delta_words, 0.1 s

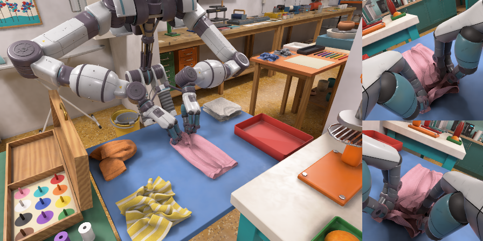R -54 563 788, 27 96 5, 63 -13 -77, 0, tips 23 54 150, 30 71 154, 6 67 152. L 4 562 850, -16 96 -22, -45 13 88, 0, tips 22 -53 150, 24 -71 154, 6 -66 152. Base. Camera 585, -2 51 86, 100 5 0

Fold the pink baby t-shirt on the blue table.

R right 1 up 7 near 3 tipaway 1t503526488i498478490m501494498 L right 3 up 9 near 4 tipaway 1t503474488i504522491m501507497
